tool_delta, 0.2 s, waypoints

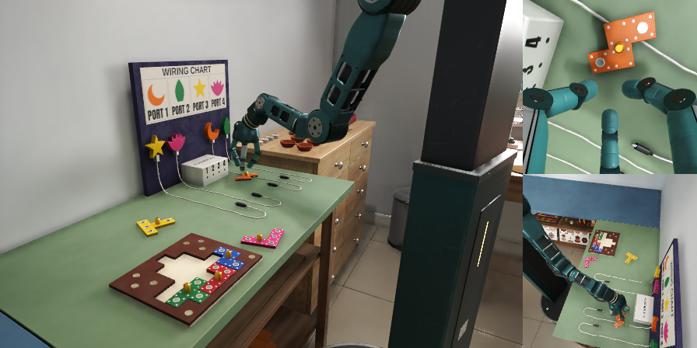R -66 377 1194, -11 99 9, 83 14 -53, 30, tips 0 -23 152, 20 12 153, -20 12 152. Base. Camera 444, 0 33 95, 100 0 0

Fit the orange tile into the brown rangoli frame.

R526490508488501513501i500500500m500500500 B500500500
